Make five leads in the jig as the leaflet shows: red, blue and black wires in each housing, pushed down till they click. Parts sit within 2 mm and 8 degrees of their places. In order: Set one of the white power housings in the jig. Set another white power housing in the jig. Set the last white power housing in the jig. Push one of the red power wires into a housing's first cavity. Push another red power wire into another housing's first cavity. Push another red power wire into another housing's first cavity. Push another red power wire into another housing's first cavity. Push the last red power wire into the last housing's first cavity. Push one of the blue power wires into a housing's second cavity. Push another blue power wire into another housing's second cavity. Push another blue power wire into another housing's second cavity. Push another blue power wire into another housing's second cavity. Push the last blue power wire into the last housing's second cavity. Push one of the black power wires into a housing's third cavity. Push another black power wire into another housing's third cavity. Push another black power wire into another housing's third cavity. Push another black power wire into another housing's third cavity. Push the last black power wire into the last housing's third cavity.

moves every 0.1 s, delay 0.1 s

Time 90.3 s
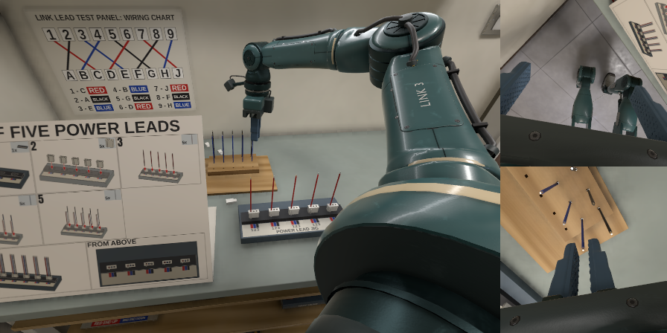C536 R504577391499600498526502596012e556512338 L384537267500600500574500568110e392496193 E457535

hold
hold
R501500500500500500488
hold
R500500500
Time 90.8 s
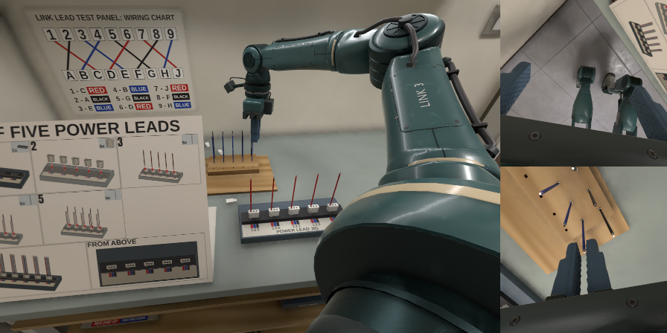C536 R504577390499600498526502596002e557512338 L384537267500600500574500568110e392496193 E457535

hold
hold
Re497495499
Re494489497
Re491486496
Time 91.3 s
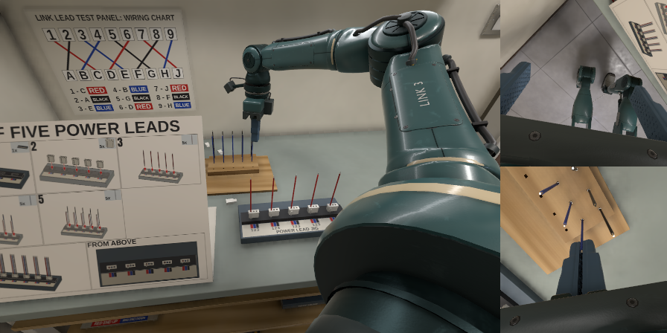C536 R504578390499600498526502596001e555510337 L384537267500600501574500568110e392496193 E457535

Re490487496
R500498500
R500490500
R501482500
R503476498
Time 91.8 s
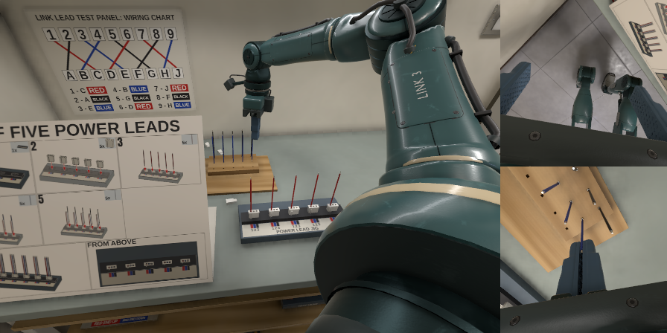C536 R505573391499600498526502596001e553505335 L384537267500600500574500568110e392496193 E457535

R507475492
R518481480
R529488469500500499500
R534494464e548499478
R536497461500500499500e549505477
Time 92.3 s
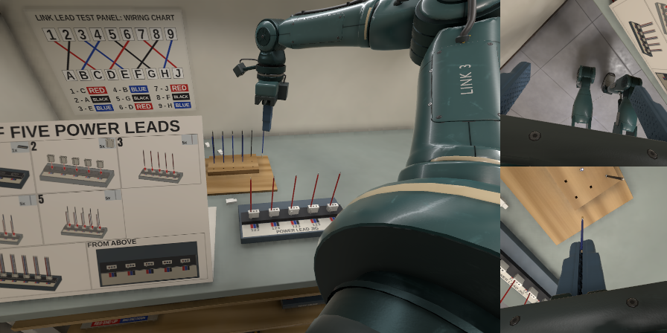C536 R515564379499600499526502596001e570503327 L384537267500600500574500568110e392496193 E457535

R536499460e548509474
R535500461e546517474
R533499464500500499500e542524476
R531499466e535520475
R531499465e530507467
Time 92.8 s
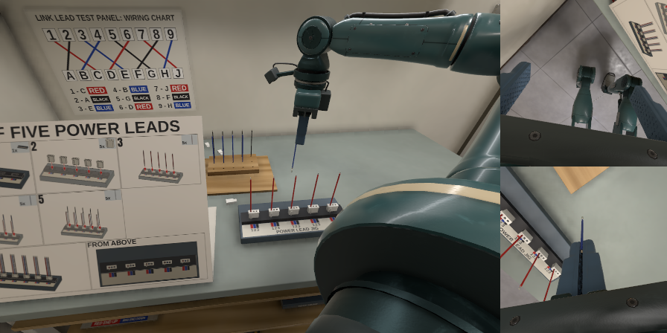C536 R533564358499600500526501597001e594512313 L384537267500600500574499568110e392496193 E457535

R533499463e526495457
R533499463500500499500
R530500465
R522500470
R512500477
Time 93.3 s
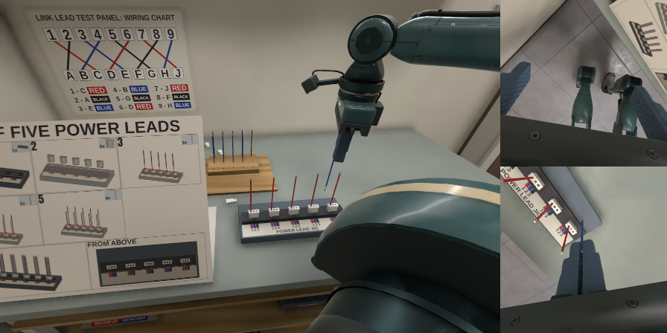C535 R548563340500600500526500597001e605509290 L384537267500600501574499568110e392496193 E457535

R505503485
R501507492
R500507497
hold
hold
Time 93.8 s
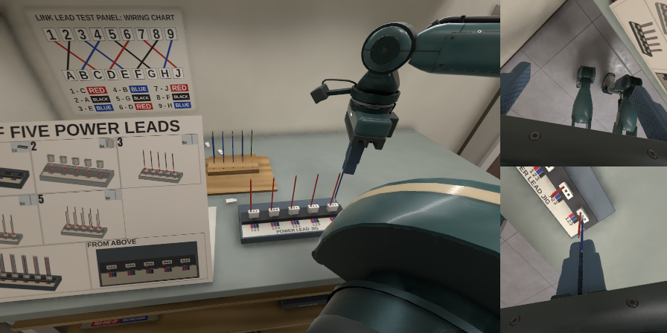C536 R550565335500600500526500597001e606509285 L384537267500600500574500568110e392496193 E457535

R500501500500500499500
R499503500
R499506500
R500508500
R500510500
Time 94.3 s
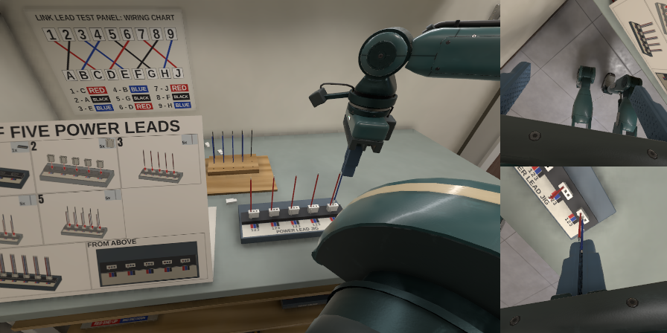C536 R550568335501600500526500597001e606509286 L384537267500600500574500568110e392496193 E457535

R500512500
R500513500
R500512500
hold
hold
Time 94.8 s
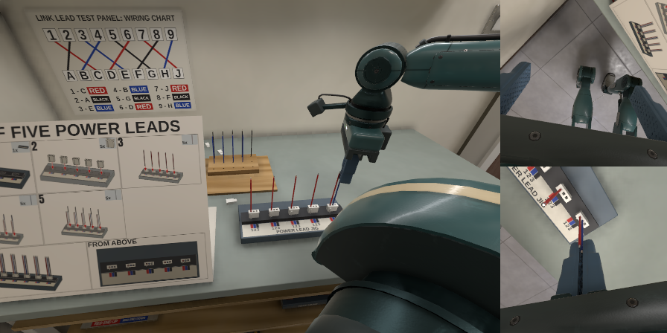C535 R550571336501600500526500597001e606510287 L384537267500600501574499568110e392496193 E457535

R500501500
R500496500
R500495500
hold
hold
hold
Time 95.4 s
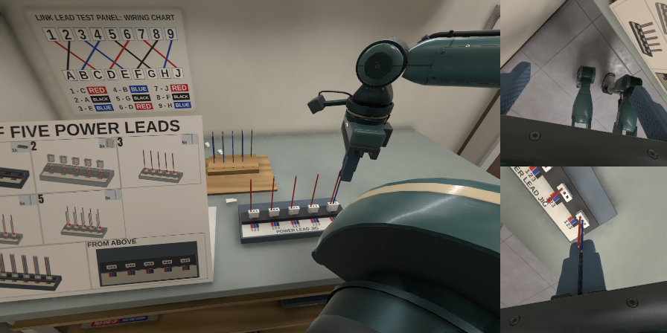C536 R549570335501600500526500597001e606510287 L384537267500600500574500568110e392496193 E457535

R500503500
R500505500500501500511
hold
R500501500
hold
R500499500
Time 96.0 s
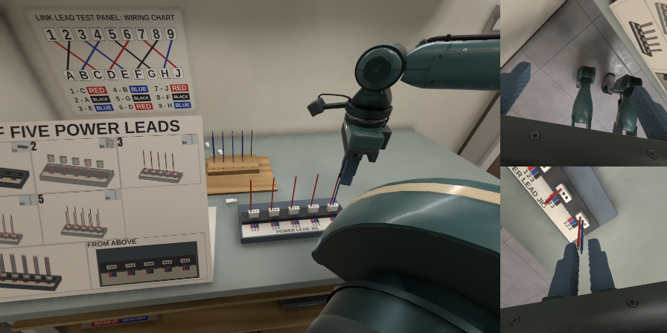C536 R549571335501600500527500596012e606510287 L384537267500600501574500568110e392496193 E457535

R500492500
R500483500
R499474502
R495469506
R484476516
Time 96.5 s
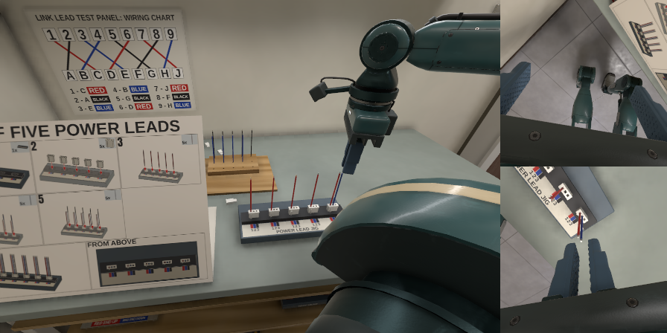C535 R549561337501600500527500596012e605508288 L384537267500600501574500568110e392496193 E457535

R473487527e483496540
R467499534e478499548
R465505536e474502549
R465507536e472505546
R466507535500500501500
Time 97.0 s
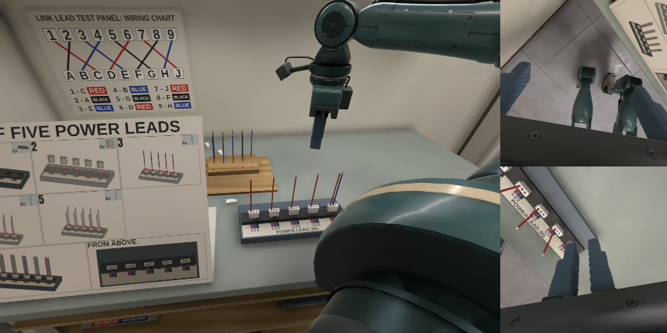C536 R532559354502600499527501596012e593509312 L384537267500600500574500568110e392496193 E457535

R465507536
R464507537
R463508538
R462508538500499501500
R462507538
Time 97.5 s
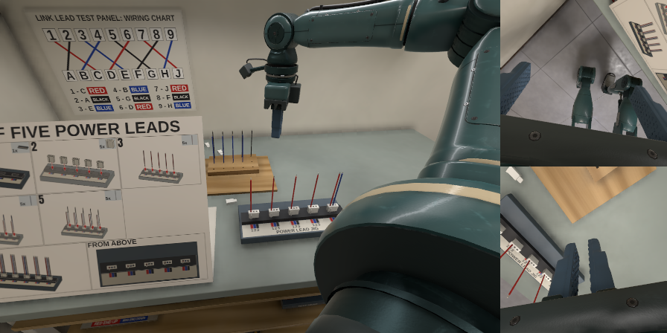C536 R513563374501600498527502596012e570502327 L384537267500600501574500568110e392496193 E457535

R463507537
R467509533
R473510527
R483510518
R491509510
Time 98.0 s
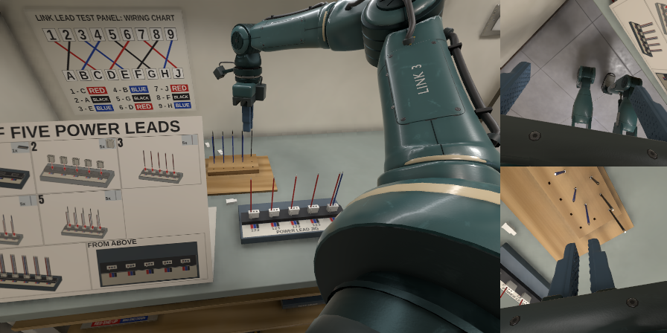C536 R498568389501600498526502596012e548504335 L384537267500600500574500568110e392496193 E457535

R497506504
hold
hold
hold
R500502500500500501500
R501505501
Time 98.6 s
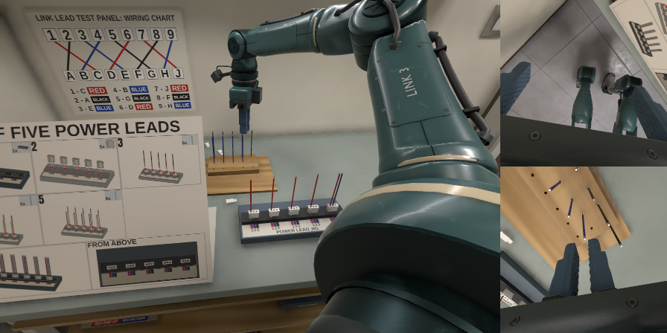C536 R497570390500600498526502597012e547505336 L384537267500600501574500568110e392496193 E457535

R501510500
R500515500
R499516500
R500513500
R500507500
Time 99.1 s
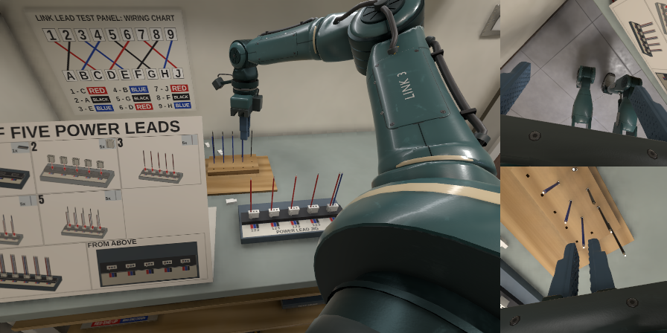C536 R497576390500600498526502597012e548507337 L384537267500600500574500568110e392496193 E457535

hold
hold
R500500500500500501488
hold
hold
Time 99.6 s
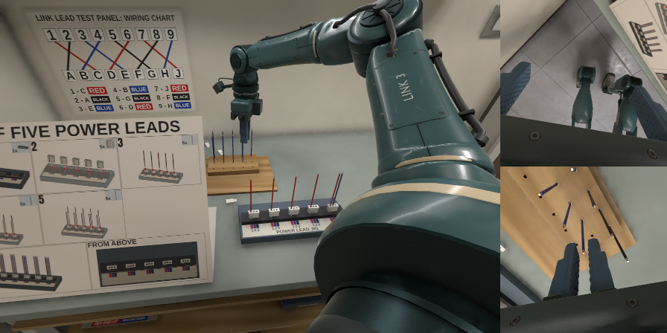C536 R497578390499600498526502596003e548507337 L384537267500600500574500568110e392496193 E457535

hold
R500498500
R500492500
R500484500
R502477498
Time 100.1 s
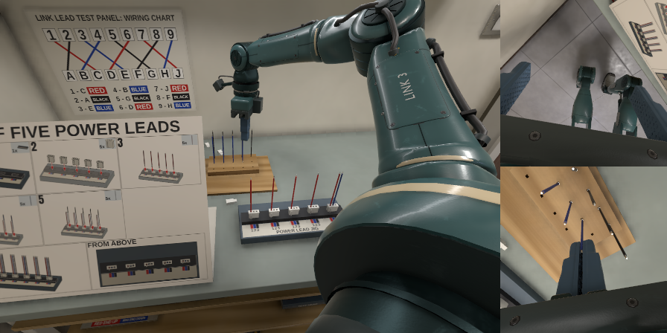C536 R497573390499600498526502597001e548506337 L384537267500600500574500568110e392496193 E457535

R505474495
R514479483
R524487471500500499500
R531493464e544494482
R533497461
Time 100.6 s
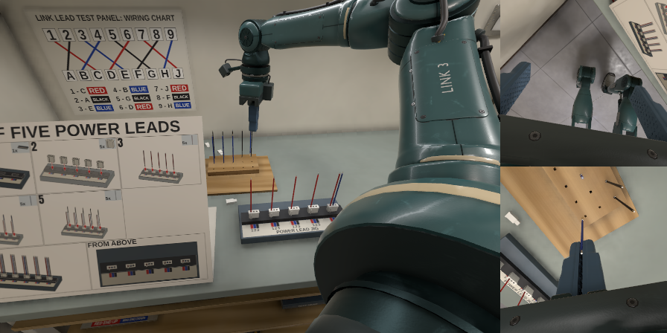C536 R506565379499600499526501597001e563502330 L384537267500600500574500568110e392496193 E457535

R533499460500500499500
R533499460
R533499460
R533499460
R530500464
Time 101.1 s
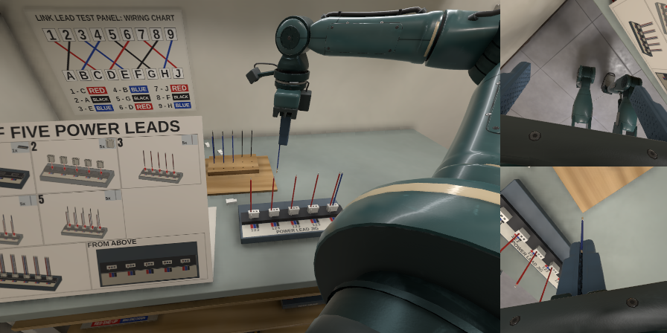C536 R524563357499600500526501597001e589513319 L384537267500600500574499568110e392496193 E457535

R526500468500500498500e526511477
R524500469e521487466
R525498467e520483460
R523499468
R515501474
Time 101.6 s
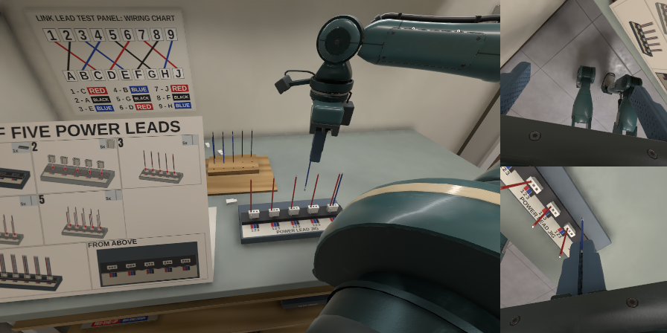C536 R537563338500600500526500597001e601512302 L384537267500600500574500568110e392496193 E457535

R506502482
R501506490
R500508496
hold
hold
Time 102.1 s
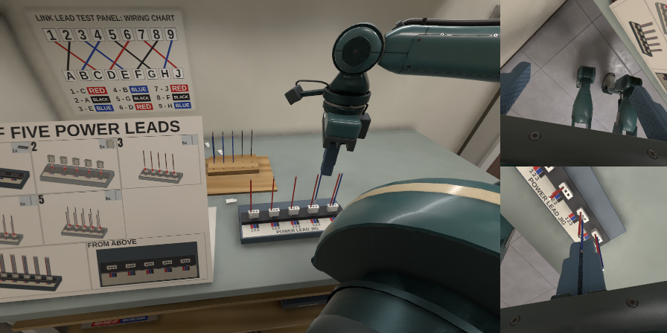C536 R538566334501600499526500597001e603512297 L384537267500600500574500568110e392496193 E457535

hold
R500502500
R500504501
R499506501
R499508500
R500510500
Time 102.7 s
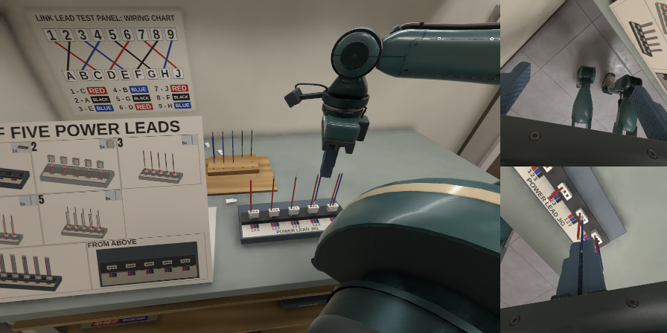C536 R538568334501600499526500597001e603512298 L384537267500600501574500568110e392496193 E457535

R500511500
R500512500
R500512500
hold
hold
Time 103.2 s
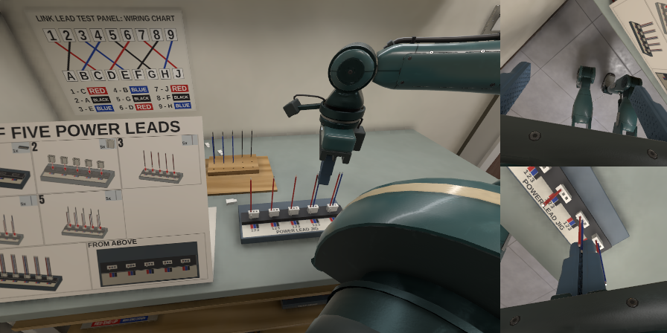C535 R538572335501600500526500597001e603513298 L384537267500600501574499568110e392496193 E457535

R501500500
R501496500
R500495500
hold
hold
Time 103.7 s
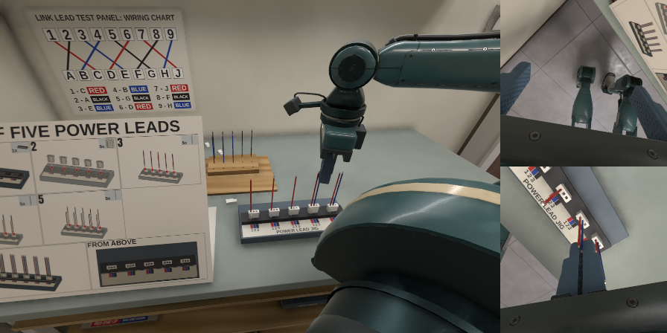C536 R538570334501600499526500597001e603512298 L384537267500600500574500568110e392496193 E457535

hold
R500502500
R500505500500500500511
hold
hold
hold
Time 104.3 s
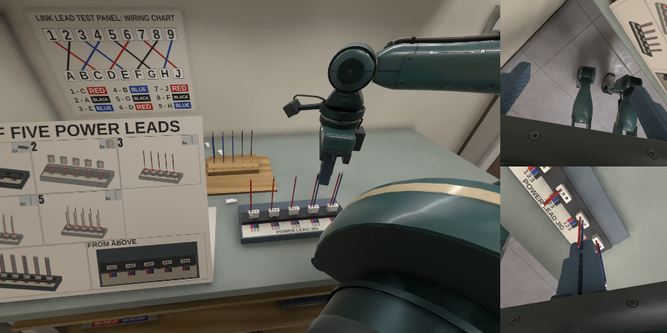C536 R538571334501600499526500597001e603512298 L384537267500600501574500568110e392496193 E457535

hold
hold
R500499500
R500492500
R500483500
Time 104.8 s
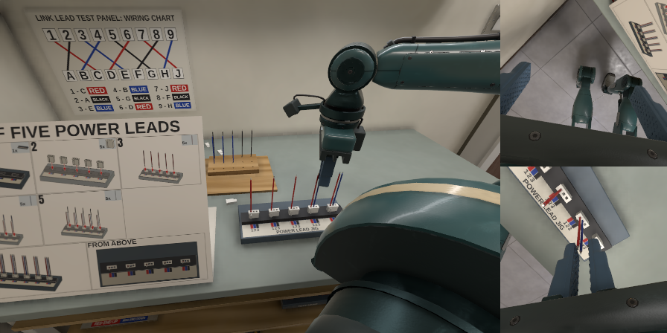C536 R538570334501600499526500597012e603512298 L384537267500600500574500568110e392496193 E457535

R498472501
R494467503
R482476507
R471489513
R467499521
